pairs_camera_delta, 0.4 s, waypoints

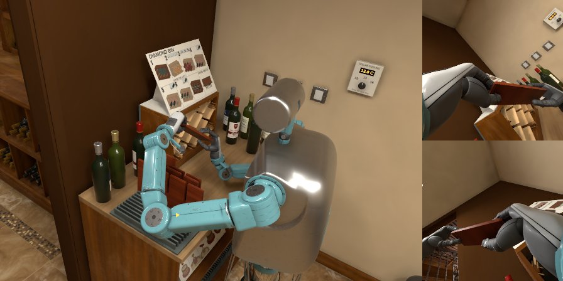R -44 -16 1423, -73 -33 -60, 26 -94 21, 27, tips 15 26 125, 21 67 126, 4 68 126. L -115 -59 1317, 17 17 97, -26 96 -12, 3, tips 15 -37 124, 21 -55 125, 4 -55 126. Base. Camera 1053, 10 -85 -52

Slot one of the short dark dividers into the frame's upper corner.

R: position x=-2 y=-1 z=-3 rotation rx=+0.1 ry=+0.0 rz=-0.1 grip=-5 thumb thumb_x=+0 thumb_y=+5 thumb_z=+0 index index_x=+0 index_y=-4 index_z=+0 middle middle_x=+0 middle_y=-3 middle_z=+0 | L: position x=+0 y=+1 z=+0 rotation rx=-0.3 ry=-0.1 rz=+0.2 grip=-3 thumb thumb_x=+2 thumb_y=-20 thumb_z=-8 index index_x=-1 index_y=+12 index_z=-5 middle middle_x=+1 middle_y=+8 middle_z=-4 | base forward=+0 left=+0 turn_left=+0.0
